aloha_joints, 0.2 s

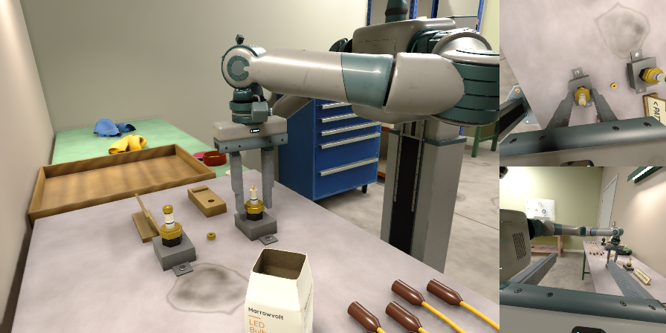R joints 36 34 -1 122 -58 80 -24, 456 -135 291, -11 99 -10, 99 10 -8, 128. L joints 82 48 -76 89 -96 98 131, 660 352 57, 0 0 -100, 100 4 0, 46. Torso joints 695. Camera 834 904 333, -28 -90 -32, -95 31 -5
[1.430, 0.845, -1.322, 1.549, -1.668, 1.705, 2.294, 0.36, 0.633, 0.599, -0.021, 2.130, -1.006, 1.393, -0.416, 1.00, 0.695]

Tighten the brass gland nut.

[1.433, 0.848, -1.327, 1.553, -1.666, 1.701, 2.155, 0.25, 0.633, 0.599, -0.022, 2.130, -1.006, 1.393, -0.416, 1.00, 0.694]
